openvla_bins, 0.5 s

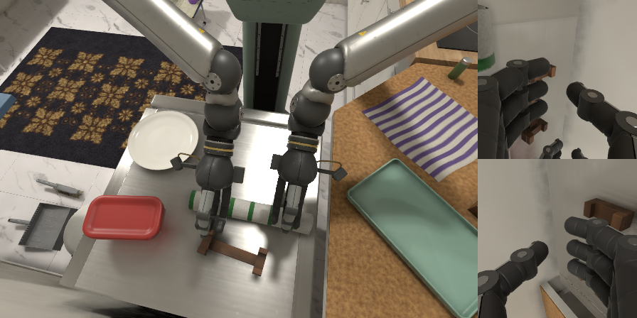R -64 137 518, -15 98 11, 15 -8 98, 16, tips 0 -18 145, 23 16 146, 0 16 146, -23 16 146. L 97 128 522, -18 98 11, -15 9 -99, 17, tips 0 18 145, 23 -16 147, 0 -17 147, -23 -16 147. Camera 1465, -2 -48 -88

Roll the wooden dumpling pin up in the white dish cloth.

123 89 125 163 134 124 74 128 118 128 128 138 128 128 137 128 128 137 128 144 103 118 163 134 122 71 128 137 128 128 119 128 128 119 128 128 119 128
